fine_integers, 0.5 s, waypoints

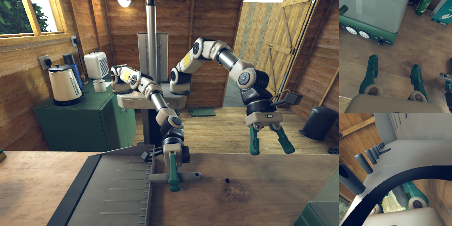R 751 124 927, 99 2 -12, -13 10 -99, 16. L 708 360 994, 77 6 -64, 8 -100 0, 72. Camera 1001 109 1254, -87 0 -49, 0 100 1
75081,12413,92686,-12339,13331,-10593,1568,70793,35952,99396,-28096,-1145,-13155,7200

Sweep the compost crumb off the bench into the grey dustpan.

73133,12592,95316,-13120,12973,-11332,31,70757,35956,99427,-28095,-1145,-13156,7200
